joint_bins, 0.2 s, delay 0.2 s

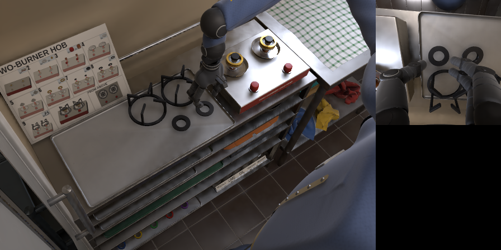R joints 98 42 -117 118 -68 -5 84, 643 -222 91, 0 0 -100, 19 98 0, 54, tips 0 -39 177, 15 37 178, -15 37 178. Torso joints 834. Base. Camera 143 457 1229, 34 -40 -85, -71 -70 4

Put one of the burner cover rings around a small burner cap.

128 127 125 127 131 127 128 91 128 128 128 128 128 128 128 128 128 128 128 128 128
